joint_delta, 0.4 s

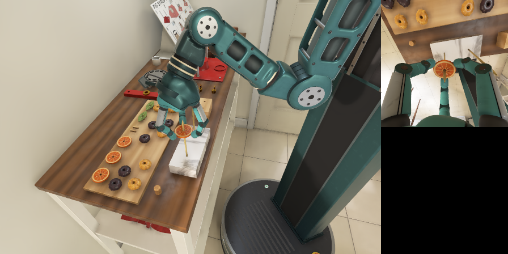R joints 23 0 129 23 -95 152, 388 -84 983, 0 0 -100, -97 -24 0, 44, tips 0 -30 152, 26 15 152, -26 15 152. Torso joints 783. Base. Camera 478 296 1356, -20 -70 -69, -94 34 -7

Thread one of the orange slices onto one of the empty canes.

R500458415501619451485t500506498i494495498m508496497 B500500500
